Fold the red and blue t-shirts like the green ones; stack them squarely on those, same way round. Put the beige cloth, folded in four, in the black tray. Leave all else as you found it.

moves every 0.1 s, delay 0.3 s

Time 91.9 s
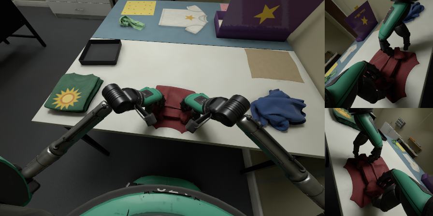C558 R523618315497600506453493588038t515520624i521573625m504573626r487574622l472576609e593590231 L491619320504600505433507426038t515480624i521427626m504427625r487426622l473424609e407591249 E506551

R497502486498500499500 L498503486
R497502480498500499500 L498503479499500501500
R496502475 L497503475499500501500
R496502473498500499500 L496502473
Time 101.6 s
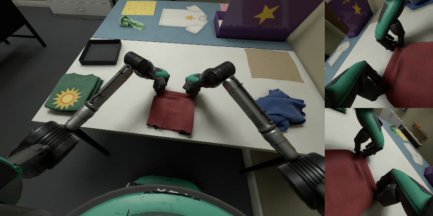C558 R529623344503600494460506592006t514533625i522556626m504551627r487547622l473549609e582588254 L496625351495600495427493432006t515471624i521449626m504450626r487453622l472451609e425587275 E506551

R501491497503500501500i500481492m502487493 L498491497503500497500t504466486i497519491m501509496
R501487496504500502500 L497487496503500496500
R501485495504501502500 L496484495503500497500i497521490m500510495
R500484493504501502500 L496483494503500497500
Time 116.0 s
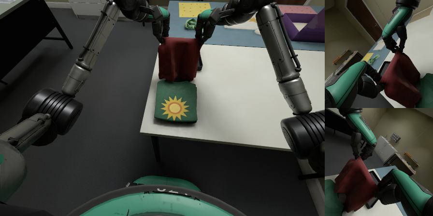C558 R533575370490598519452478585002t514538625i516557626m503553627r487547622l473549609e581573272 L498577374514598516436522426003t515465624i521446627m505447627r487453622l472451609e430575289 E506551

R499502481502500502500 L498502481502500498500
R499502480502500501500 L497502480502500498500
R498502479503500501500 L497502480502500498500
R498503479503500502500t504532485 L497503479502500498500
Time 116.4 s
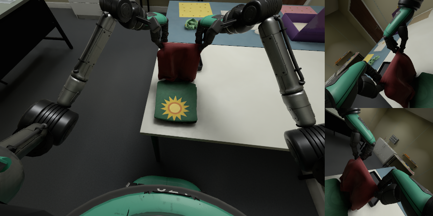C558 R532576365488597522453475584002t515538625i516557626m503553627r487547622l473549609e583577268 L498578368517597519437526427003t515465624i521446627m505447627r487453622l472451609e427578285 E506551

R498504480502500502500 L497504479502500498500
R498505480503500502500 L497505479502500498500
R499506480503500502500 L498506480503501498500
R499507479503500502500 L498507480503501498500
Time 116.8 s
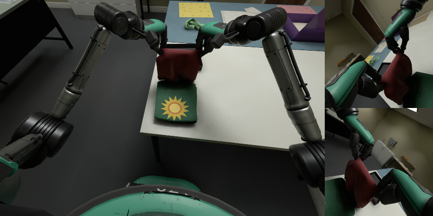C558 R531578356485595526454470583002t514538625i516557626m503553627r487547622l473549609e587582259 L497579359520595523438530428003t515464624i521446627m505447627r487453622l472451609e421584278 E506551

R499507479503500501500 L498508480503500497500
R498509479503500502500 L497509480502500497500
R498510480503500502500 L497510479502500498500
R498511480503500502500 L497510480503500498500
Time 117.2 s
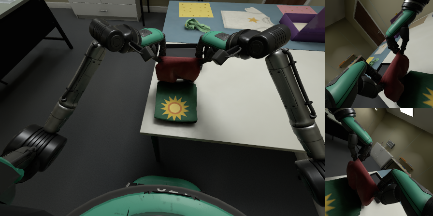C558 R531580348483594531454465582002t515538624i516557626m503553627r487547622l473549609e590586250 L496581351523594527438535430003t515464624i521446627m505447627r487453622l472451609e417588270 E506551

R498511480503500502500 L498511480503500497500
R499511481503500502500 L497511481503500497500
R498512481503500502500 L498512481503500497500
R498512482504500502500 L498512483503500498500
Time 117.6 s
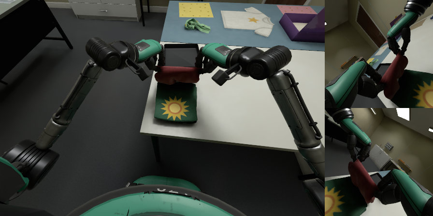C558 R530584341481592534455461581002t515538624i516557626m503553627r487547622l473549609e592588242 L495585344525592530440539430003t515464624i521446627m505447627r487453622l472451609e414590262 E506551

R499512483 L498512483502500498500
R499513484503500501500 L498513484502500498500
R499514484503500502500 L498514484503500498500
R499514484503500502500 L498514485503500498500
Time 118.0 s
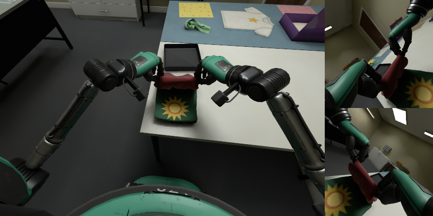C558 R529589333479590539457456579002t515538624i516557626m503553627r487547622l473549609e593590231 L494590337529590534441544432003t515464624i521446627m505447627r487453622l472451609e410592252 E506551

R499514485503500502500 L498513485503500497500
R499514486503500501500 L498514486
R499514487503500501500 L498514487502500498500
R499513488503500501500 L498514488502500498500
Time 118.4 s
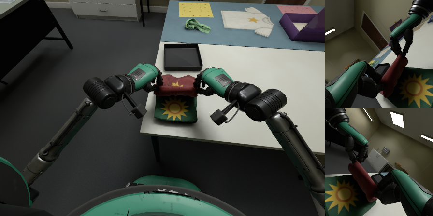C558 R529594327477587542458452577002t515539624i516557626m503553627r487547622l473549609e594591221 L494595331531587537443548434003t515464624i521446627m505447627r487453622l472451609e407593242 E506551

R499514488502500502500 L498514488503500498500
R499513489502499502500 L498514489502501498500
R499513489502499501500 L499513490502501498500
R499513490502500501500 L499512491
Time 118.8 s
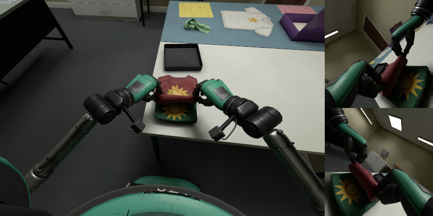C558 R528600321475585547459447574002t515539624i516557626m503553627r487547622l473549609e594590210 L493601325535585540445553436003t515464624i521446627m505447627r487453622l472451609e405592231 E506551

R499512491 L499512491501500499500
R499511492501500501500 L499511492501500499500
R499511493502500501500 L499511493502500499500
R500511493 L499510493501500499500
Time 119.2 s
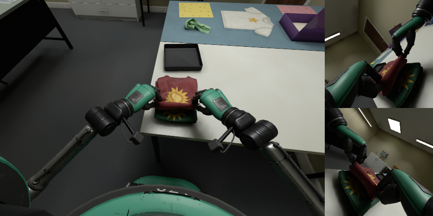C558 R528606317473583549460444573002t515539624i516557626m503553627r487547622l473549609e593589203 L493607321537583542445556437003t515464624i521446627m505447627r487453622l472451609e403591225 E506551

R500510494501500501500 L499510494501500499500
R500509494501500501500 L499509495501500499500
R500508495 L499508495501500499500
R500505497 L499505497
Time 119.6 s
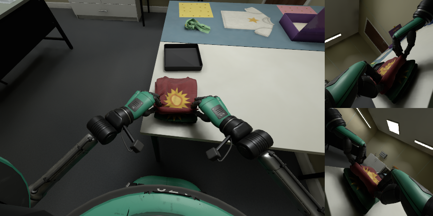C558 R527610315472582550460443572002t515539624i516557626m503553627r487547622l473549609e593588200 L492611318538582543446557438003t515464624i521446627m505447627r487453622l472451609e403590222 E506551

hold
R500501500500500500500 L500503500
hold
hold
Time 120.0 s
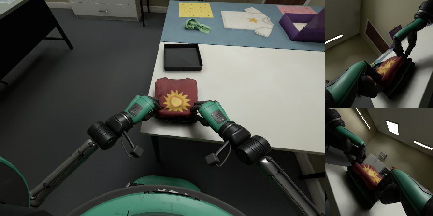C558 R527612313472581551461441571002t515539624i516557626m503553627r487547622l473549609e593587198 L492613317539581545447559439002t515464624i521445627m505447627r487453622l472451609e403590219 E506551

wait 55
R501501499 L500502499
R501500497 L501501498
R501499496 L501501497
R502499495 L502500496
R502498496 L501500496
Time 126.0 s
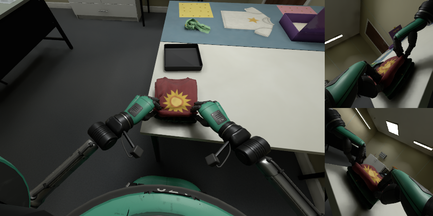C558 R527612313472581552461441571002t515539624i516557626m503553627r487547622l473549609e593587198 L492613317539581545447559439002t515464624i521445627m505447627r487453622l472451609e403590219 E506551

R501498496 L501499496
R501499498
hold
hold
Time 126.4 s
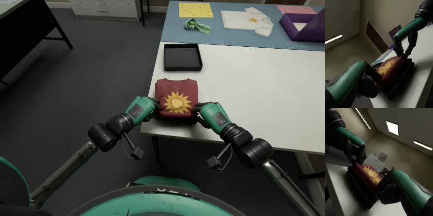C558 R528612311472581551461441571002t515539624i516557626m503553627r487547622l473549609e593586196 L493613315539581544447559439002t515464624i521445627m505447627r487453622l472451609e404590218 E506551

hold
R500500500
Rt504527487i504482493m501489494r500502500l499502500 Lt503473488i498521491m499510494r500498500l499498500
R500499499t502511495i504493497m501502499r499510501l498508501 Lt501489495i500507496m499499497r499490501l499493501
R501499499499500499500t500492499i503508499m501509498r500519500l499519501 L499499499499500501500t500507500i500490500m499489500r499478502l499482501
R501498499t498485500i501511499m501515499r500520500l500518500 Lt499513500i499486499m500487499r500484500l500480500
R501498499499500499500t498483501i501513499m501516499 L499498499499500501500t499515501i499484499m500487499r501492499l501486499
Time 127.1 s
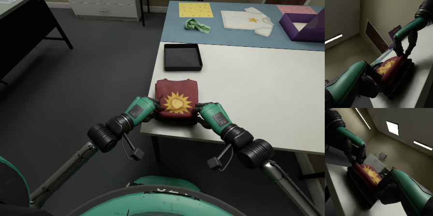C558 R528612311472581551461441571002t515539624i517557626m503553627r487548622l473549609e593586196 L493613315539581544447559439003t515464624i521446627m505447627r487452622l472451609e404589217 E506551

R501498498499500500500i501508500m500510500l501507499 L499498499t499510501i499490499m500490499r501495498
R501498498498500500500t500496500i500502500m500503499 L499498499499500501500t500504500i500497499m500495500l501496499
Rt500501500m500499500 L499499498i500501500
R502499497499500499500t500501500l500501500 L498498497499500501500m500501500l500498500
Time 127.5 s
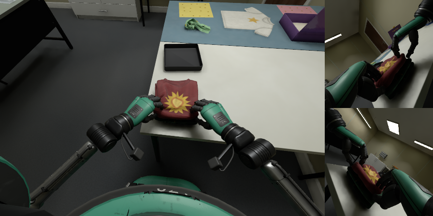C558 R528611310473582551460443571026t515527624i521568625m504567626r487568622l472568610e594586196 L492612314538582543446557438025t515474624i521433626m504434625r487434622l472431610e404589217 E506551

R504499493499500499500t500501500 L495499494t500499500r500499500
R506499489499500499500 L492499492499500501500
R508499488498500499500 L490500490499500501500
R511499490498500499500 L488499492498500501500
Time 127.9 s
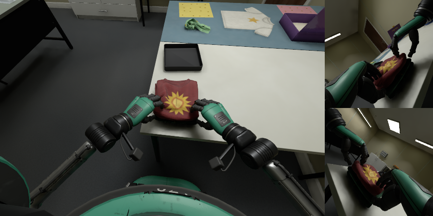C558 R529611309473583549460444573032t515523624i521570625m504570625r487570622l472572609e594585195 L492612314537583542446556438033t515477624i521430625m504429625r487430621l472427609e403589217 E506551

R513498494497500499500 L487499495498500502500
R516498497496500498500 L485498499497500502500
R519496500495500497500 L483497503496500503500
R522495503494500496500 L481496505495500504500
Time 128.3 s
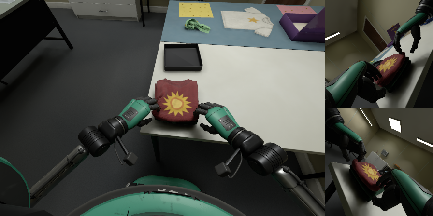C558 R532610305474584547459446574031t515523624i521570625m504570625r487570622l472572609e597581192 L488612310535584541445554437032t515476624i521430626m504430625r487429621l472427609e399585214 E506551

R523494505494500496500 L480494507495500505500
R522493506493501496500 L480494508494500505500
R519492507493502497500 L483493509494499505500
R516491508493504497500 L487492509494498505500
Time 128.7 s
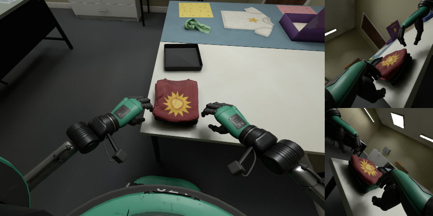C558 R539609304477588541457453577031t515523624i521570625m504570625r487570622l472572609e605574194 L481611311532587537443549434031t515476624i521430626m504430625r487429621l472427609e393580217 E506551

R515490509493505497500 L489491510494497505500
R514489510493506497500 L491489511494496505500
R514488511493506497500e502504515 L492487513494496505500
R513488512493506497500e502504518 L493487514494496504500
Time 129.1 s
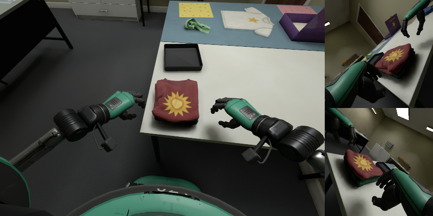C558 R548606307483593532458464583031t515523624i521570625m504570625r487570622l472572609e612569200 L473608314524593529441538429031t515476624i521430625m504430625r487429621l472427609e387576225 E506551

R512487513494506497500e504502521 L494486515494496504500
R511487514494506497500e505501524 L495486516494496504500
R510487515494506497500 L496485516494496504500
R508486515494505498500 L497485516494497504500
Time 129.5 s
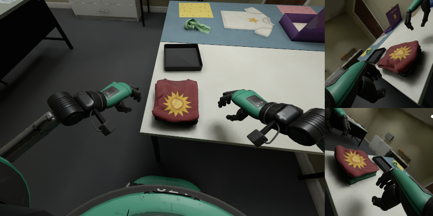C558 R554601311489596524464474589031t515523624i521570625m504570625r487570622l472572609e613570208 L470603319517596522443528423031t515476624i521430625m504430625r487429621l472427609e387577234 E506551

R507487514495504498500 L498485516495497504500
R505487513495504498500 L499486516496497504500
R504488513495504498500 L500487514496497503500
R503489512496504498500 L500488513496498502500
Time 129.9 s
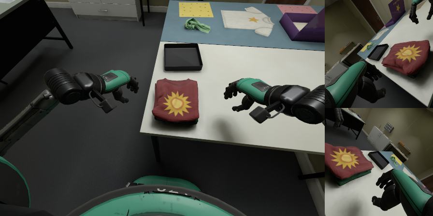C558 R557597316493598517469482593031t515523624i521570625m504570625r487570622l472572609e614570215 L468598324511598515445519419031t515476624i521430625m504430625r487429621l472427609e388577243 E506551

R502491511497503498500 L501489512497498502500
R501493508498502499500 L501492509498498502500
hold
L500498501
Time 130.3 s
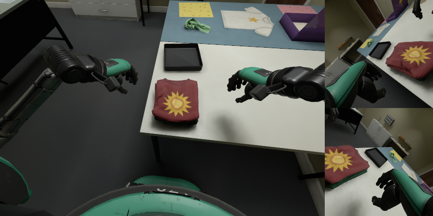C558 R560592321498599510475490596031t515523624i521570625m504570625r487570622l472572609e613571227 L467592331506599509448511415031t515476624i521430625m504430625r487429621l472427609e392578255 E506551

R499499499500500500500
R499499500
hold
hold
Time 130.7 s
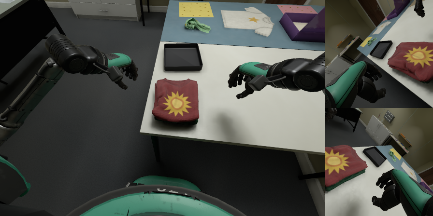C558 R560590323498600509476491597031t515523624i521570625m504570625r487570622l472572609e613572229 L468591333504600508449509414031t515476624i521430625m504430625r487429621l472427609e394578258 E506551

L500500500t515495501i501490501m500495502r500499500
Lt540475493i502465497m500477504r499487502l499496500
Lt550455477i504440482m500446497r497461499l495484498
Lt536441461i504443474m501432482r496443488l491467490
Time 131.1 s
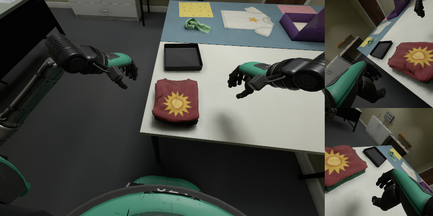C558 R560590323498600509476491597031t515523624i521570625m504570625r487570622l472572609e613572229 L468590333505600508449509415031t515476624i521430625m504430625r487429621l472427609e394578258 E506551

Lt502441455i503463476m501445476r497448480l490460481
Lt487461470m501475485l494472483
Lt488482486i501494493m500490491r499488490l498486489
Lt494494495m500494494r499491491l499493492
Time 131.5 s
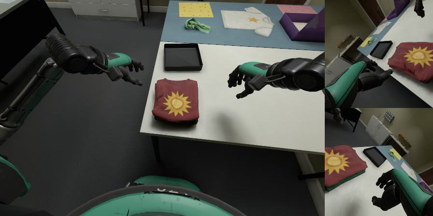C558 R560590323498600509476491597031t515523624i521570625m504570625r487570622l472572609e613572229 L468590333505600508449509415045t569435604i525373612m504378624r485391621l467410607e394578258 E506551

Ll499495495
L505500499501499500500t498499500
L510500498502498499500m500499498
L514500497504497498500m500498498
